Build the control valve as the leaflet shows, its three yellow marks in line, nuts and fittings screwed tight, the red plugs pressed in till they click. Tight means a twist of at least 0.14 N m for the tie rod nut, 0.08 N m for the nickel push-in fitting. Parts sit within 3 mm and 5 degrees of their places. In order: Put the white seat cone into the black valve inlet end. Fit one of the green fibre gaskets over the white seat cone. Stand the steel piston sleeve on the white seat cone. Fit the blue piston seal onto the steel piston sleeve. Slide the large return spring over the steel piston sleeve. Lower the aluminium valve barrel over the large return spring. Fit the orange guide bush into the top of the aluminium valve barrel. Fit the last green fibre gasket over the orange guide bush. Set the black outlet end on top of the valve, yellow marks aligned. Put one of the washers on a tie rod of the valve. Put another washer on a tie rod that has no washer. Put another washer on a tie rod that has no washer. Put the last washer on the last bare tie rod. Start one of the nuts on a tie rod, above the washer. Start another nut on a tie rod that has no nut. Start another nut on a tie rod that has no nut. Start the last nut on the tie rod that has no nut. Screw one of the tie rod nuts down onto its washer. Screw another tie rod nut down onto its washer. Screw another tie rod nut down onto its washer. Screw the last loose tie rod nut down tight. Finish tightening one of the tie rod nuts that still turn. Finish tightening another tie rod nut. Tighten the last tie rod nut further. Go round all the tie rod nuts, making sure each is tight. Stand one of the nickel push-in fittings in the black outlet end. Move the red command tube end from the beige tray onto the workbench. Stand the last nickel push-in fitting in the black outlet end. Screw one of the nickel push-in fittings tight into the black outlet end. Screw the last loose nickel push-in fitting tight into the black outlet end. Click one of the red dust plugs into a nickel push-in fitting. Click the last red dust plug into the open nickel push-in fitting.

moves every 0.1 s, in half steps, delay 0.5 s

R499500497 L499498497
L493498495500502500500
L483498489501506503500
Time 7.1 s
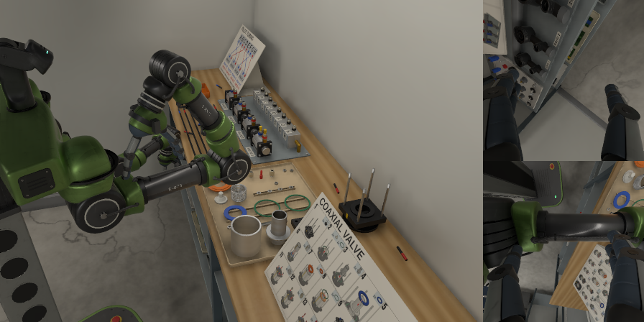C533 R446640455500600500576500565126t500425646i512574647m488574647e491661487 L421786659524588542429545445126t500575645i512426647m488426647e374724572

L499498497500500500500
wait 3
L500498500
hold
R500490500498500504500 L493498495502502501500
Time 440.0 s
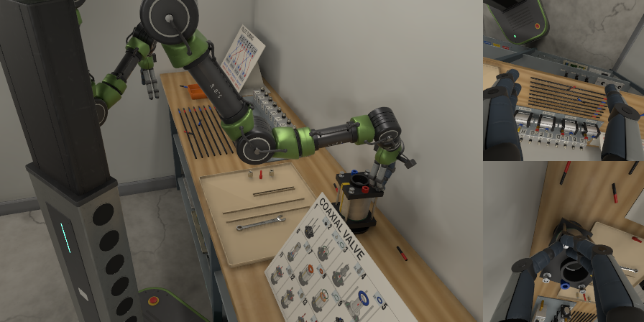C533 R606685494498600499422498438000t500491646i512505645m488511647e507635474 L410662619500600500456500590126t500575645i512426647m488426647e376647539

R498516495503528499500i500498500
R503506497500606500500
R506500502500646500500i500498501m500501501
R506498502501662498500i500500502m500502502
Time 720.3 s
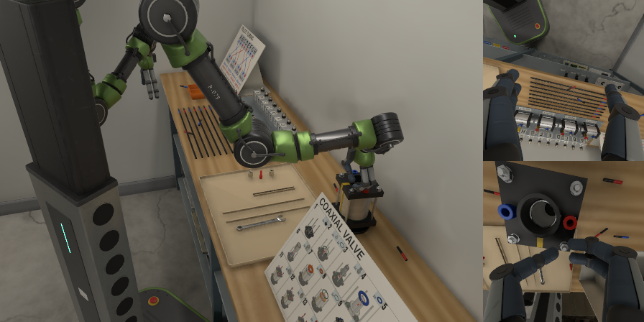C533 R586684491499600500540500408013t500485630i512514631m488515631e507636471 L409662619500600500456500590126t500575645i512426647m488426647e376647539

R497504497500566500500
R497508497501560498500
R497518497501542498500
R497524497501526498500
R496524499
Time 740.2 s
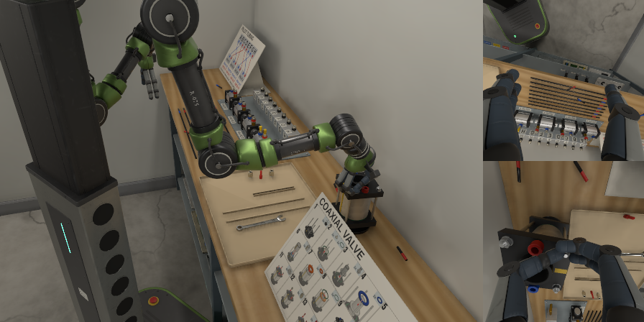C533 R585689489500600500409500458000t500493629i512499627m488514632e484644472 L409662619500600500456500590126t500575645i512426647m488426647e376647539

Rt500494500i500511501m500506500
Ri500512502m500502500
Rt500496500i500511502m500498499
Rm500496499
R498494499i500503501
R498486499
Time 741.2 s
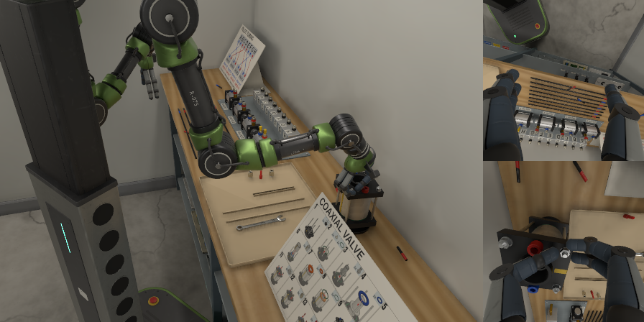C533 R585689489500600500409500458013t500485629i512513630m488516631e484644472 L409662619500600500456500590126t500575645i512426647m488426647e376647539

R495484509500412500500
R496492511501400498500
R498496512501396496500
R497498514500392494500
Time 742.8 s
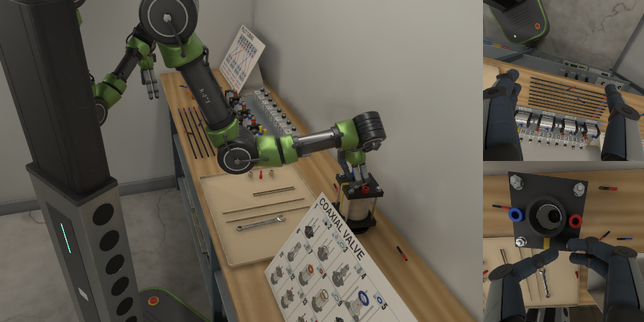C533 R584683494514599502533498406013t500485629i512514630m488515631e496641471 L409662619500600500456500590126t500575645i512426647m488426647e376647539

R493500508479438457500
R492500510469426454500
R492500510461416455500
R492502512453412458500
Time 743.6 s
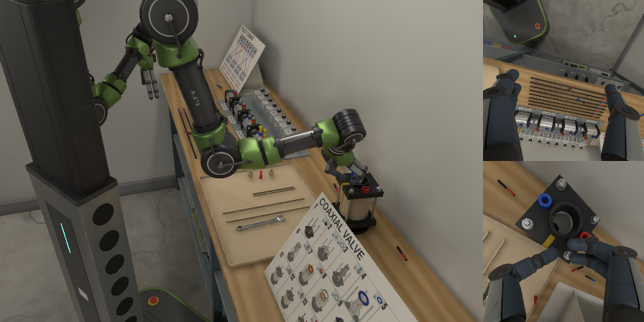C533 R583683496547588510574467442013t500485629i512514630m488515631e485644472 L409662619500600500456500590126t500575645i512426647m488426647e376647539

R495498513437412493500
R495498513437412499500
R497496514435410510500
R498496512437412517500
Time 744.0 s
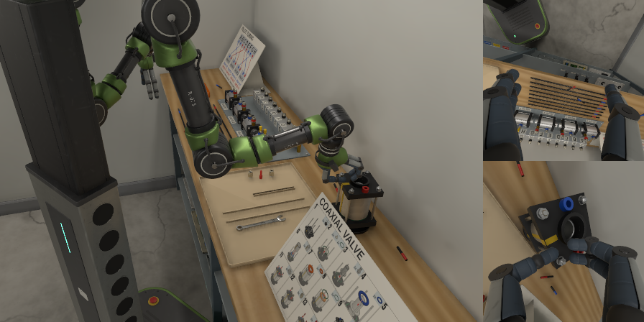C533 R583683498560579515580440498013t500485629i512514630m488515631e480645473 L409662619500600500456500590126t500575645i512426647m488426647e376647539

R499498510446422522500
R499498508456434523500
R498498506464442524500
R498496506470446526500
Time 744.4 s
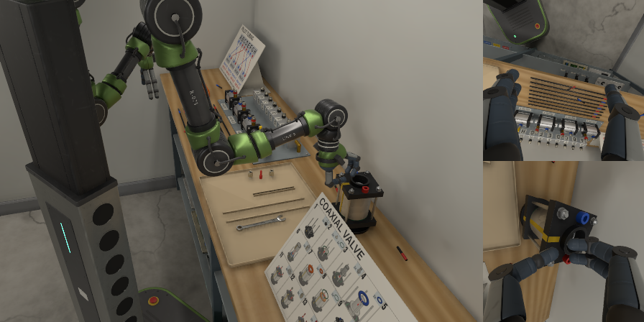C533 R583684500558580517567442546013t500485629i512514630m488515631e481645475 L409662619500600500456500590126t500575645i512426647m488426647e376647539

R498496506473448529500
R500496506474448531500
R500498506476448532500
R501498509478446533500
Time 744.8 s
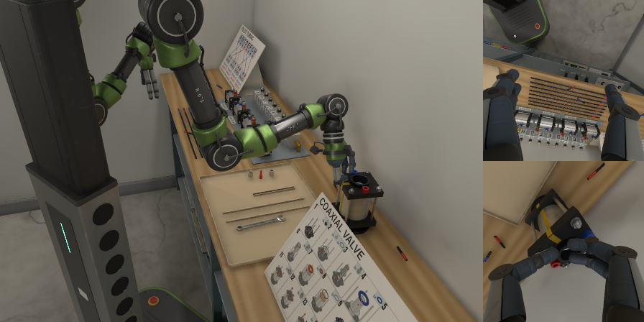C533 R582684502542590513536470588013t500485629i512514630m488515631e486643479 L409662619500600500456500590126t500575645i512426647m488426647e376647539

R499498510482432528500
R499498510484416522500
R497498509486402516500
R497498509490396511500
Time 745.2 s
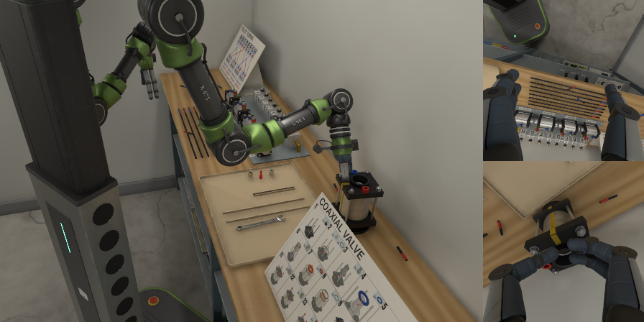C533 R582684503526596508512488599013t500485629i512514630m488515631e492641482 L409662619500600500456500590126t500575645i512426647m488426647e376647539

R496498511493392508500
R496498511494392506500
R496500511497392503500
R496498511497392501500
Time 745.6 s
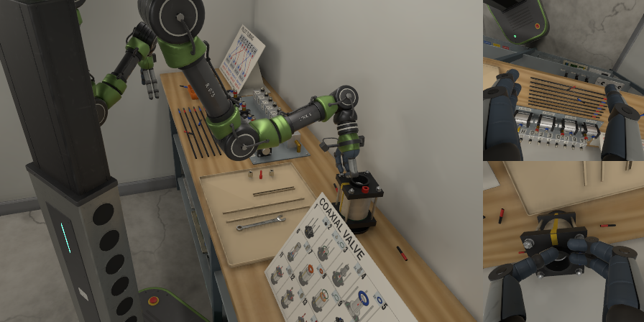C533 R582684505510599504485498599013t500485629i512514630m488515631e496639485 L409662619500600500456500590126t500575645i512426647m488426647e376647539

R496500511500394500500
R496498511501400498500
R497498509501418498500
R496498505501438498500
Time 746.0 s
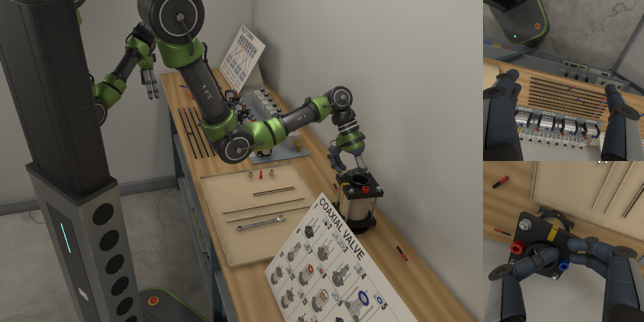C533 R582684507501600501436500576013t500485629i512514630m488515631e492641483 L409662619500600500456500590126t500575645i512426647m488426647e376647539

R497498501501462498500
hold
hold
R498498499
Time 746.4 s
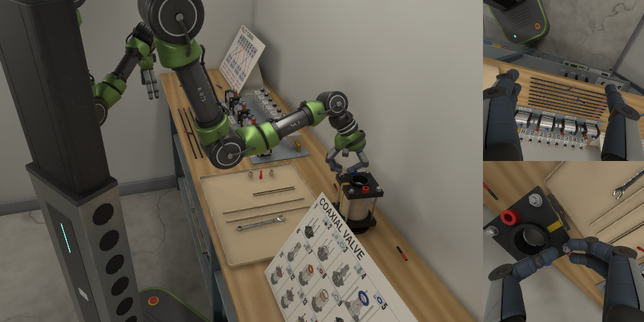C533 R581684509499600500404499529013t500485629i512514630m488515631e486643480 L409662619500600500456500590126t500575645i512426647m488426647e376647539

hold
hold
hold
hold
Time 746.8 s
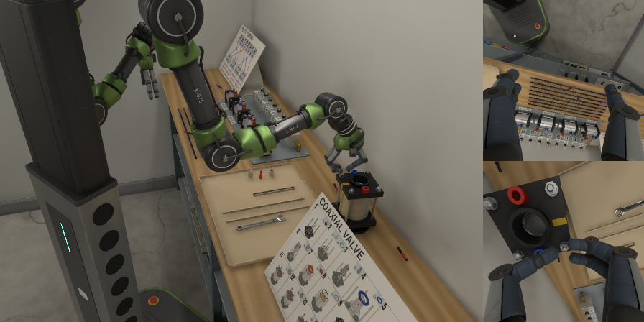C533 R581684510500600499400500497013t500485629i512514630m488515631e484644478 L409662619500600500456500590126t500575645i512426647m488426647e376647539

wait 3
R496498499500512500500
R496498499500528500500
R494498500500552500500
R494500500500568500500
R493502502501576498500
R496508501501574498500
R496516501501556498500
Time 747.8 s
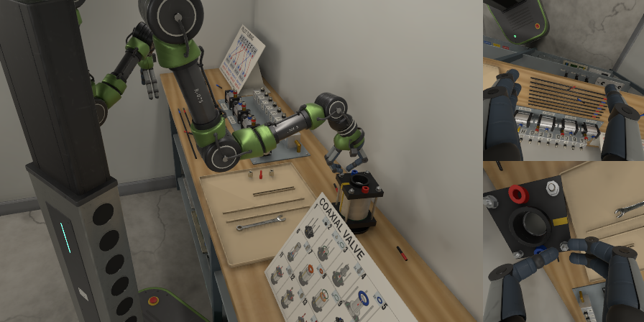C533 R581684510500600500400500495013t500485629i512514630m488515631e484644478 L409662619500600500456500590126t500575645i512426647m488426647e376647539

R496524499500534500500
R496524499
R498518499
R498510499500502500500
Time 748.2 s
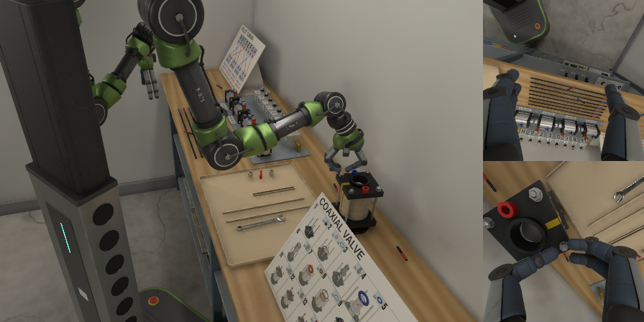C533 R580684510499600500403499526013t500485629i512514630m488515631e486643480 L409662619500600500456500590126t500575645i512426647m488426647e376647539

R498504499
hold
hold
hold
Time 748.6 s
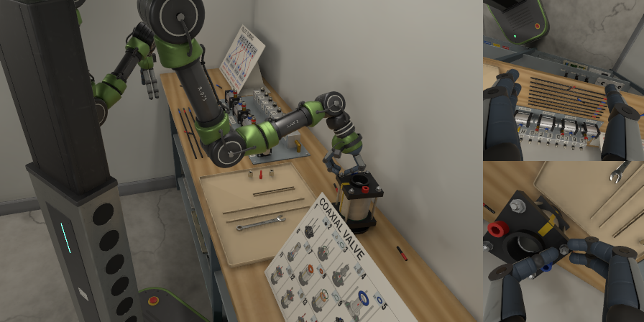C533 R580687510500600500413500549013t500485629i512514630m488515631e487643481 L409662619500600500456500590126t500575645i512426647m488426647e376647539

hold
Rt500504500i500495500m500495500
hold
Rt500504500i500495500m500495500
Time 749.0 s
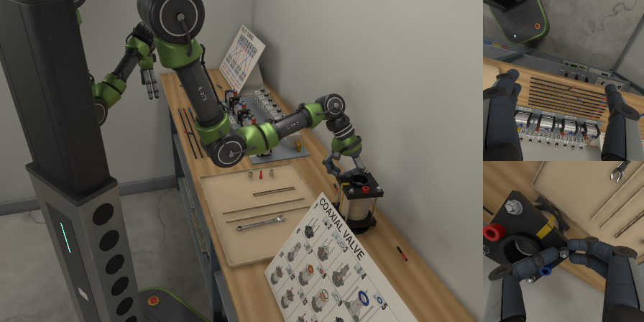C533 R580689510500600500413500549013t500485629i512514630m488515631e487643481 L409662619500600500456500590126t500575645i512426647m488426647e376647539

Rt500505500i500495500m500500499
Ri500495500m500500499
Rt500500501i500498500m500499499
Rt500502498i500499498m500496498
Rm500495498
R498500499500508500500t500504497i500498498m500493498
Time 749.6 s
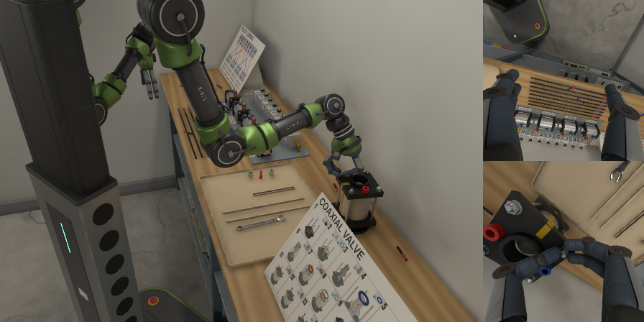C533 R580689510500600500413500549005t500489629i512509630m488512631e487643481 L409662619500600500456500590126t500575645i512426647m488426647e376647539

R498498499500522500500t500504498
R498498499500536500500t500505498i500498500
R496500499500544500500t500505497i500498500m500493497
R496500499498540499500t500506496m500492496
R498500499498528499500i500498499
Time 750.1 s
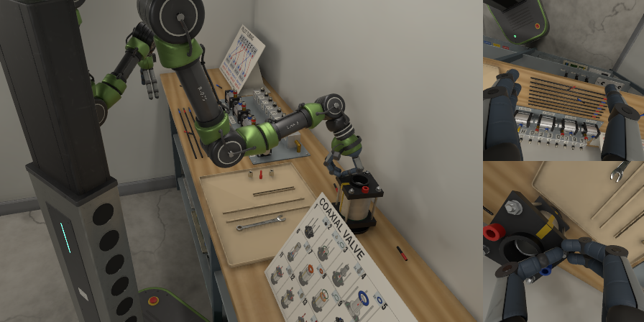C533 R580689510500600500413500549001t500491628i512506629m488512631e487643481 L409662619500600500456500590126t500575645i512426647m488426647e376647539

R498500499t500507496i500498499m500491496
hold
Rt500508495i500498499m500490495
Ri500498499
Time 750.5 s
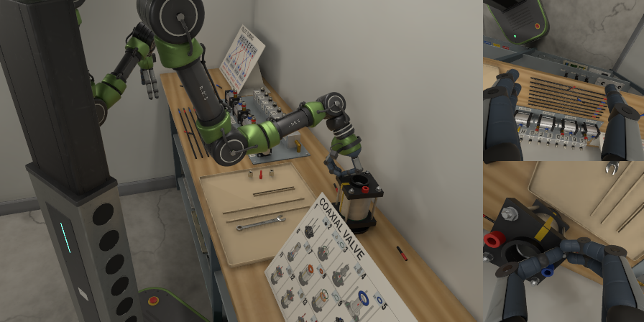C533 R580689510500600501419499559000t500491629i512504628m488512631e489642483 L409662619500600500456500590126t500575645i512426647m488426647e376647539

Rt500509494m500489494
R498500499500512500500i500498498
R496498499500536500500t500510493i500497498m500488494
R496498501500560500500
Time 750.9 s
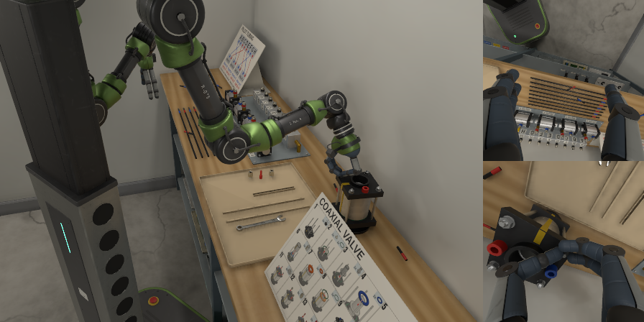C533 R580689510500600500429500570000t500491629i512502628m488512631e490641484 L409662619500600500456500590126t500575645i512426647m488426647e376647539

R495500502500576500500t500511493m500487494
R495500502500568500500t500507495i500500501m500490495
R497500501500546500500t500508495i500499500m500489495
R497500501500524500500t500510494i500498499m500488494
Rt500509494
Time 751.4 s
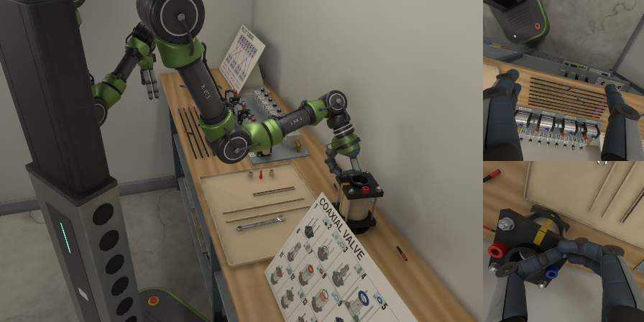C533 R579689510500600500433500574000t500491629i512501627m488512631e491641484 L409662619500600500456500590126t500575645i512426647m488426647e376647539

Rt500510493
Rt500512492i500497498m500486493
Rt500513491i500496497m500485492
R498500499500506500500t500514489i500495496m500484491
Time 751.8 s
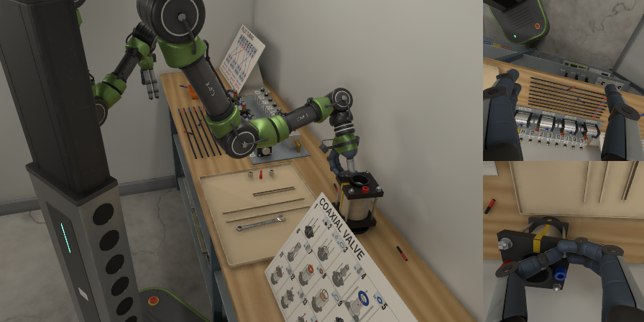C533 R579689511500600500463500593000t500491629i512501628m488512631e496639487 L409662619500600500456500590126t500575645i512426647m488426647e376647539

R498500499500520500500t500515489i500495496m500483491
R497500501500532500500i500495496m500483490
R497500501500540500500t500516488i500494496
R497500501500536500500t500515490i500495497
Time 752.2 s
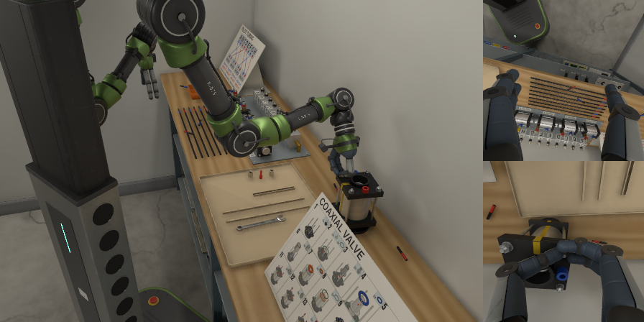C533 R579689511500600500467500594000t500491629i512500627m488512631e497638487 L409662619500600500456500590126t500575645i512426647m488426647e376647539

R497500501500526500500t500516488i500494496m500482490
hold
hold
hold
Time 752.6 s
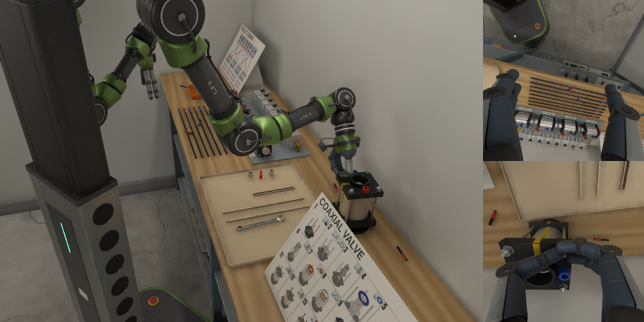C533 R579689511500600500477500597000t500492629i512500627m488512631e498638488 L409662619500600500456500590126t500575645i512426647m488426647e376647539

hold
R498500499500494500500t500513491i500496497m500486492
R498500499500486500500t500504497i500499499m500495498
R499498497500470500500t500499500i500501500m500501500
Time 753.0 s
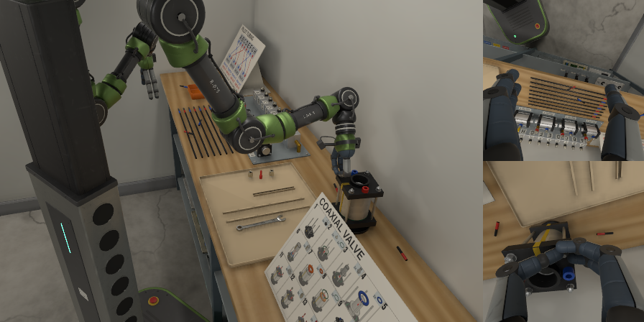C533 R579689511500600500491500600000t500492629i512499627m488512631e500637489 L409662619500600500456500590126t500575645i512426647m488426647e376647539

R499498496500454500500t500498500i500502500m500502500
R498498493500434500500t500496500i500503500m500504500
R501498492500416500500t500494500i500509501m500505500
R503496491498402499500t500495501i500512502m500502500
R505494491499396497500i500511503m500499500
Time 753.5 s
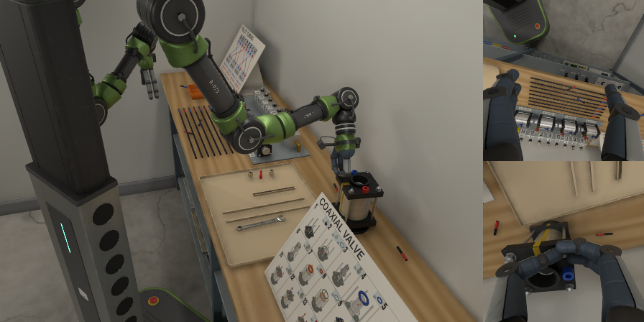C533 R579689511500600500488500599000t500491629i512499627m488512631e500637489 L409662619500600500456500590126t500575645i512426647m488426647e376647539

R504496493501394498500
R501500496501398498500
R501502498501424498500i500502501
hold
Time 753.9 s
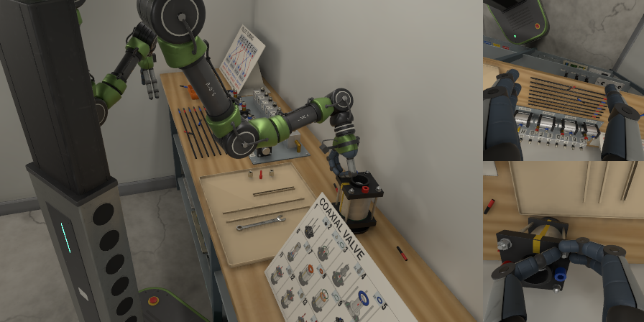C533 R579689511499600501454499589007t500487629i512505628m488516631e496639487 L409662619500600500456500590126t500575645i512426647m488426647e376647539

hold
hold
R499498497
hold
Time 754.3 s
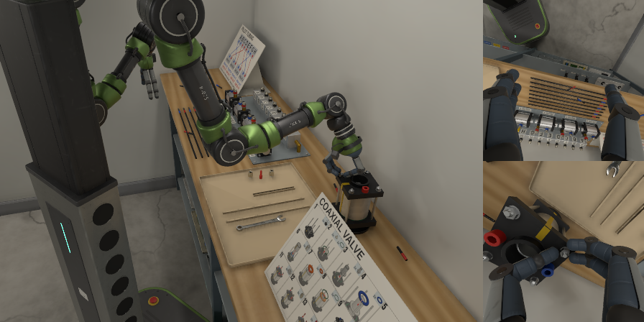C533 R580689510499600500414499552012t500485629i512513630m488514631e489642482 L409662619500600500456500590126t500575645i512426647m488426647e376647539

hold
hold
hold
hold
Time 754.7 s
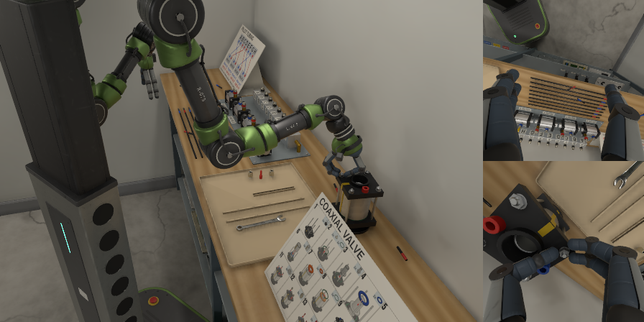C533 R580689510500600500408500540012t500485629i512514630m488514631e486643481 L409662619500600500456500590126t500575645i512426647m488426647e376647539

R498498499500490500500
R499498497500484500500
R499498497500484500500
hold
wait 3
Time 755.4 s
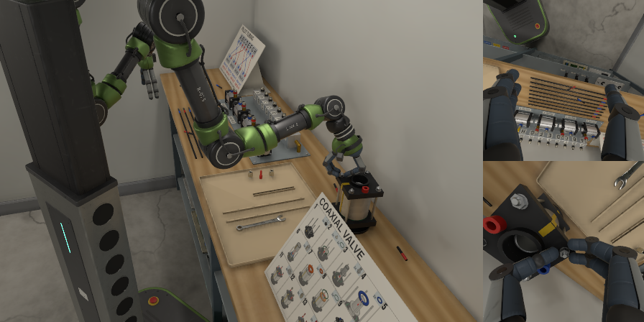C533 R580689510500600500408500539012t500485629i512514630m488514631e486643481 L409662619500600500456500590126t500575645i512426647m488426647e376647539

Rt500504500i500496500m500495499
Rt500505500i500495500
Rt500505500i500495500m500495500
Rt500505500i500495500m500500499
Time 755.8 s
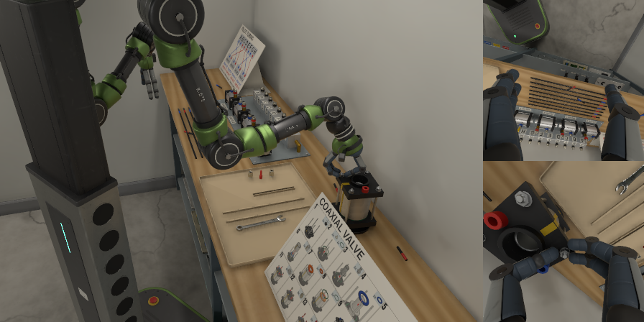C533 R580689510500600500406500533012t500485629i512514630m488514631e486643480 L409662619500600500456500590126t500575645i512426647m488426647e376647539

Rt500505500i500495500
Rt500505500i500495500m500501499
Rt500505496i500496497m500493497
Rt500510491i500493494m500487494
Rt500515487i500490492m500482491
R496500499500512500500t500512490i500494496m500485493
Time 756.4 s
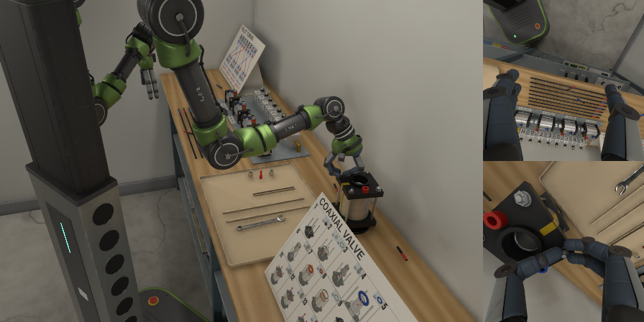C533 R580689510500600500405500533003t500490629i512509631m488512631e486643480 L409662619500600500456500590126t500575645i512426647m488426647e376647539

R496498499500524500500t500509494i500498500m500488495
R496498501500536500500t500507496i500501501m500489496
R496498501498540499500t500508495
R496498501499542497500t500507495
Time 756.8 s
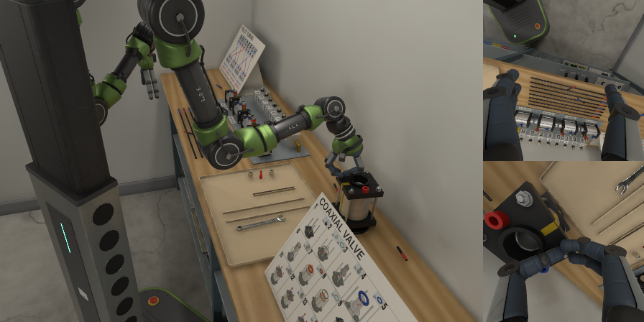C533 R580689510500600500406500533000t500493629i512504628m488514631e486643480 L409662619500600500456500590126t500575645i512426647m488426647e376647539

R496500501501542498500
R496500501500542500500
R496500501500540500500
R496500501500530500500
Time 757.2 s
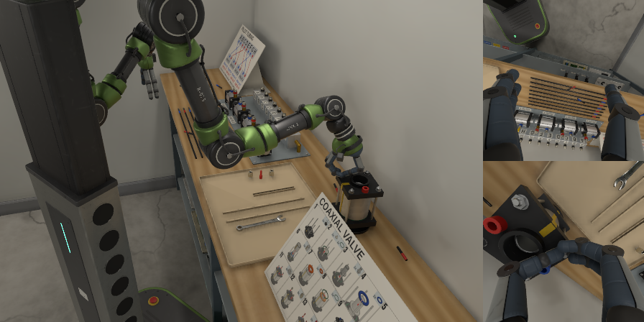C533 R580689510499600500409499541000t500493629i512501628m488513631e487643481 L409662619500600500456500590126t500575645i512426647m488426647e376647539

hold
R498500499t500509493i500498498m500489494
Rt500511492i500497497m500487493
Rt500512491i500496497m500486492
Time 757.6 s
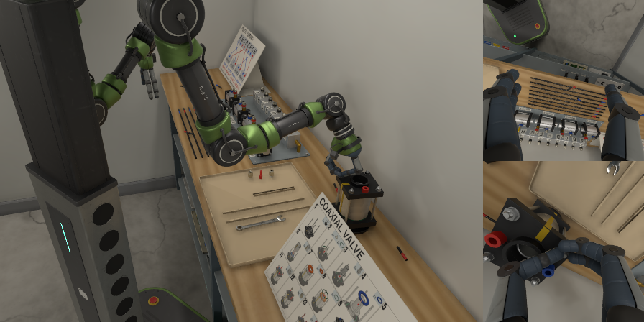C533 R580689510500600500420500561000t500492629i512502628m488513631e489642482 L409662619500600500456500590126t500575645i512426647m488426647e376647539

Rt500514490i500495497m500484492
R498500499500502500500t500516487i500493496m500482490
R498500499500518500500i500494496
R496498501500534500500i500494496
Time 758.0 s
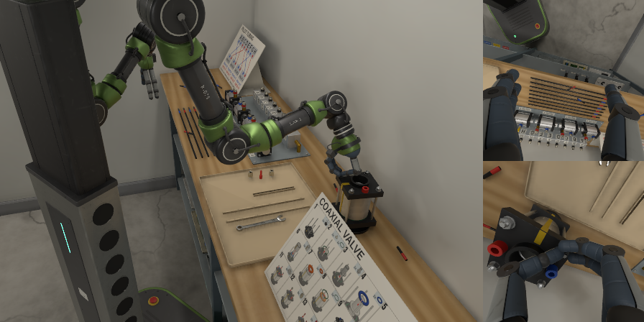C533 R580689510500600501429500570000t500492629i512502628m488513631e490642483 L409662619500600500456500590126t500575645i512426647m488426647e376647539

R496498501498548499500
R496498501498556499500t500515489i500496497m500483490
R496498501498558499500t500513491i500497498m500484492
R497498503500556500500t500510494i500499500m500487494
R497500501500542500500t500507496i500501501m500489495
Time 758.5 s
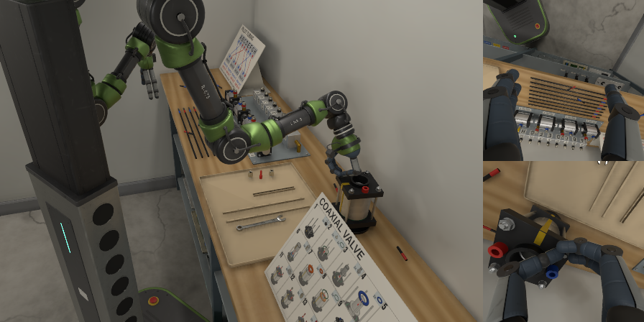C533 R580689510500600501432499573000t500492629i512500627m488513631e490641484 L409662619500600500456500590126t500575645i512426647m488426647e376647539

hold
R498500499t500509494i500499499m500488493
Rt500511493i500498498m500486493
Rt500513491i500496497m500485491
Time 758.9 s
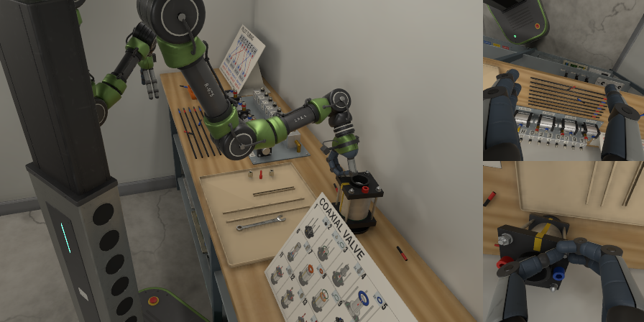C533 R579689511500600500456500590000t500492629i512500627m488513631e494640486 L409662619500600500456500590126t500575645i512426647m488426647e376647539

Rt500514490i500495497m500483491
R498500499500502500500t500516488i500493496m500481489
R498500499500516500500
R497498501500532500500
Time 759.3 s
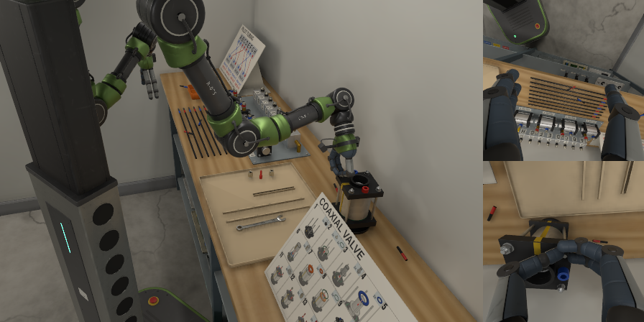C533 R579689511500600500469500595000t500492629i512501628m488513631e497638487 L409662619500600500456500590126t500575645i512426647m488426647e376647539

R497500501500546500500t500517488
R497500501500550500500t500514490i500497497m500483490
R497500501500538500500t500510494i500500499m500486492
Rt500508495m500487493
hold
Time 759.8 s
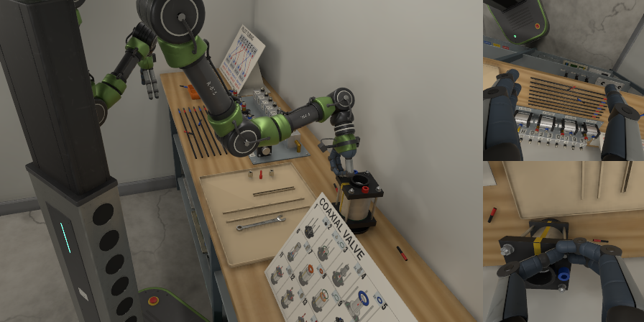C533 R579689511500600500473500596000t500492629i512499627m488513631e497638488 L409662619500600500456500590126t500575645i512426647m488426647e376647539

Rt500510494m500486492
Rt500512492i500497498m500484491
Rt500513491i500496497m500483490
Rt500511493m500486493
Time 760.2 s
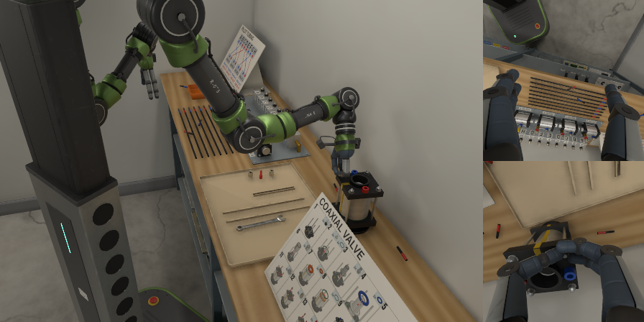C533 R579689511501600500496500600000t500492629i512500627m488513631e501636489 L409662619500600500456500590126t500575645i512426647m488426647e376647539

R498500499500494500500t500504498i500499499m500495498
R499500497500486500500t500499500i500501500m500501500
R499500497500472500500t500498500i500503500m500502500
R499498496500456500500t500496500i500504500m500504500
R500498494500434500500t500495500i500505500m500505500
R501496492500414500500t500494500i500510502m500503499
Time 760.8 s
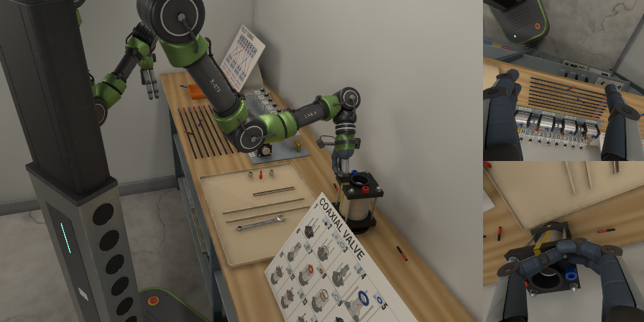C533 R579689511500600500498500600000t500492629i512500627m488513631e501636489 L409662619500600500456500590126t500575645i512426647m488426647e376647539

R501496490500402500500i500510502m500499499
R503494491500396500500i500508503
R504498493501394498500
R503500497499398497500
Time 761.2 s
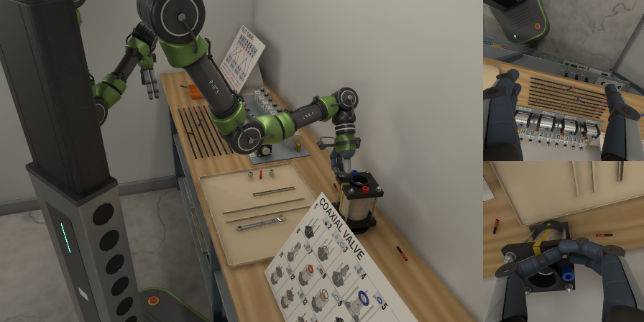C533 R579689511500600500483500599002t500490629i512503627m488515631e500637489 L409662619500600500456500590126t500575645i512426647m488426647e376647539

R501500498499424497500m500499500
Ri500501500
hold
hold
